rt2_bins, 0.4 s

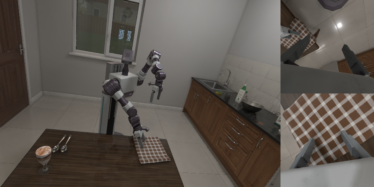R 580 -235 17, 42 26 -87, 51 -86 0, 83. L 445 22 286, 0 0 -100, 0 100 0, 104. Camera 1066 -1094 832, -54 75 -38, 76 63 18

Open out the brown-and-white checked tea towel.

0 157 111 131 128 129 115 50 128 128 128 128 128 128 0
